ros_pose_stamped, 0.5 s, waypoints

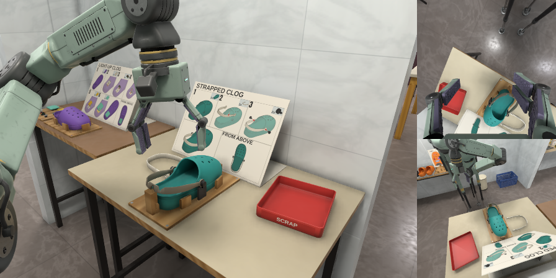R 485 -201 297, -2 -11 -99, -11 99 -11, 101. Base. Camera 29 -409 527, 88 26 -40, 29 -96 1
pose: {position: {x: 0.4852, y: -0.2010, z: 0.2974}, orientation: {x: 0.054, y: -0.997, z: 0.055, w: 0.011}}
gripper: {position: 0.1008}
base: {forward: 0.0000, left: 0.0000, turn_left: 0.000}

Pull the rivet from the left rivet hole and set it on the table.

pose: {position: {x: 0.5910, y: -0.1343, z: 0.2339}, orientation: {x: 0.223, y: -0.948, z: 0.206, w: 0.093}}
gripper: {position: 0.0381}
base: {forward: -0.0001, left: -0.0001, turn_left: 0.000}
